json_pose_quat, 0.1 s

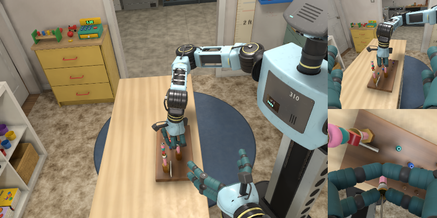R 461 -186 123, 18 3 -98, 1 -100 -3, 0, tips 19 -5 108, 19 6 108, -19 11 108, -19 -11 108. L 483 156 407, -14 -99 -10, -99 15 -8, 112, tips 19 66 131, 19 -66 131, -19 -66 131, -19 66 131. Base. Camera 720 483 943, -26 -71 -66, -91 41 -9
{"right": {"position": [0.461, -0.186, 0.123], "rotation": [0.013, -0.996, -0.002, -0.089], "gripper": 0.000, "thumb": [0.019, -0.005, 0.108], "index": [0.019, 0.006, 0.108], "middle": [-0.019, 0.011, 0.108], "ring": [-0.019, -0.011, 0.108]}, "left": {"position": [0.483, 0.156, 0.407], "rotation": [0.487, 0.464, -0.579, 0.460], "gripper": 0.112, "thumb": [0.019, 0.066, 0.131], "index": [0.019, -0.066, 0.131], "middle": [-0.019, -0.066, 0.131], "ring": [-0.019, 0.066, 0.131]}, "base": [0.000, 0.000, 0.000]}

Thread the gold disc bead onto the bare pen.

{"right": {"gripper": 0.004, "thumb": [0.019, -0.014, 0.108], "index": [0.019, 0.014, 0.108], "middle": [-0.019, 0.015, 0.107], "ring": [-0.019, -0.016, 0.107]}, "left": {"position": [0.483, 0.155, 0.407]}}
